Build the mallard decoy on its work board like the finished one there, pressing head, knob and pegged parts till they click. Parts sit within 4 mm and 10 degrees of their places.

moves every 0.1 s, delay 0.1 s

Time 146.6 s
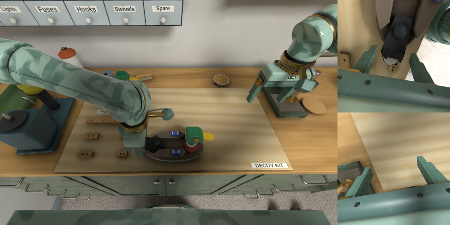C554 R578591328500600500400500499089e626530273 L478611296500600499501499400066e410534303 E500554

hold
L500499500500500500478
hold
hold
hold
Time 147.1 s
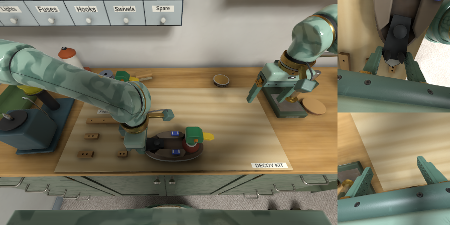C554 R578591328500600500400500499089e626530273 L479612296500600499501499400045e410534303 E500554

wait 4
L499500500500500500515
hold
hold
hold
L500494499
L500485499
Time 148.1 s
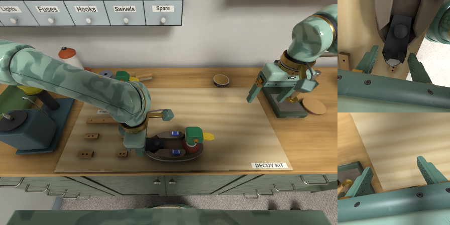C554 R578591328500600500400500499089e626530273 L478612296500600499501499400060e410534303 E500554

L500477500
L500471500
L494470501
L484473505
L471475510500499500530
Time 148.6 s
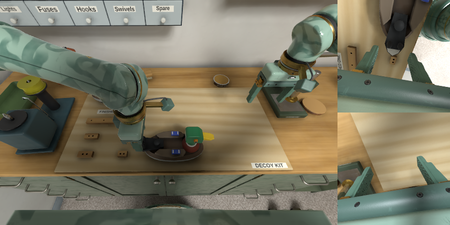C554 R578591328500600500400500499089e626530273 L477600296500600499500499400060e408525301 E500554

L462475513
L457476514
L455479515
L460485513
L471494509
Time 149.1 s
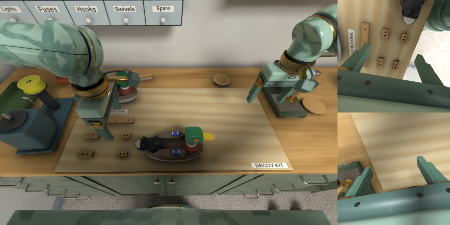C554 R578591328500600500400500499089e626530273 L458587303500600500501500400090e389520287 E500554

L483500505
hold
L499500501
hold
hold
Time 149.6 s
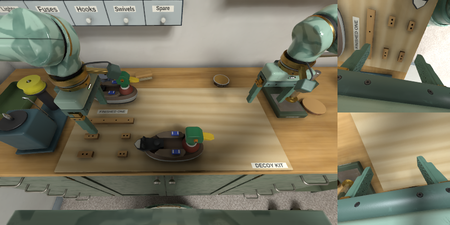C554 R578591328500600500400500499089e626530273 L450586306500600500501499400090e383521281 E500554

hold
hold
hold
hold
hold
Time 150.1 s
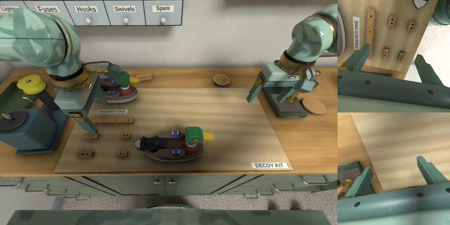C554 R578591328500600500400500499089e626530273 L450586306500600500501500400090e383521282 E500554

hold
hold
hold
hold
hold
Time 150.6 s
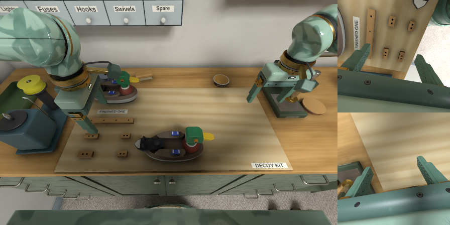C554 R578591328500600500400500499089e626530273 L450586306500600500501500400090e383521282 E500554

done
